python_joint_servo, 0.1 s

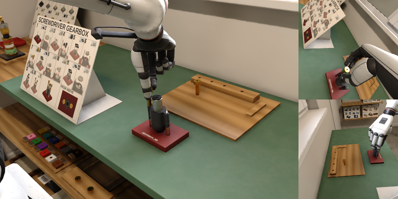R joints 19 -4 118 24 64 -100, 526 -22 149, 0 2 -100, 74 67 1, 33, tips 21 39 177, 33 94 178, 9 93 178, -14 57 94, -30 55 84. Torso joints 391. Base. Camera -20 -633 566, 58 65 -49, 71 -70 -8
arm.servo_j([0.334, -0.078, 2.062, 0.422, 1.117, -1.744])
arm.gripper.move(0.033)
arm.move_thumb(0.021, 0.039, 0.177)
arm.move_index(0.033, 0.094, 0.178)
arm.move_middle(0.009, 0.093, 0.178)
arm.move_ring(-0.014, 0.057, 0.094)
arm.move_little(-0.030, 0.055, 0.084)
torso.move(0.391)
base.move(0.000, 0.000, 0.000)

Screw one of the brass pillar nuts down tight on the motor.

arm.gripper.move(0.026)
arm.move_thumb(0.021, 0.044, 0.177)
arm.move_index(0.033, 0.090, 0.178)
arm.move_middle(0.009, 0.090, 0.178)
